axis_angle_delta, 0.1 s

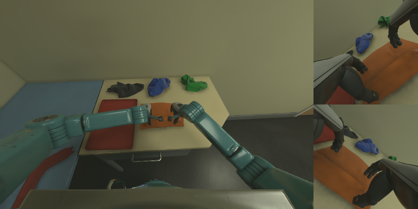R 486 -99 859, 0 12 -99, 100 7 0, 66, tips 15 6 124, 21 87 125, 4 87 125. L 478 41 859, 1 -11 -99, -100 -7 0, 66, tips 15 -6 125, 21 -86 125, 4 -87 125. Base. Head 0 52. Camera 121 0 1429, 62 0 -78, 0 -100 0

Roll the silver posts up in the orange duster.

right position: 1.3 -0.8 0.7; rotation: -0.97 0.00 -0.24 2.1; gripper: 6.6; thumb: 0.0 0.0 0.0; index: 0.0 0.0 0.0; middle: 0.0 0.0 0.0
left position: 1.3 1.0 0.7; rotation: 0.94 0.24 -0.24 2.1; gripper: 6.5; thumb: 0.0 0.0 0.0; index: 0.0 0.0 0.0; middle: 0.0 0.0 0.0
base: 0.0 0.0 0.0
head: 0.0 -0.1
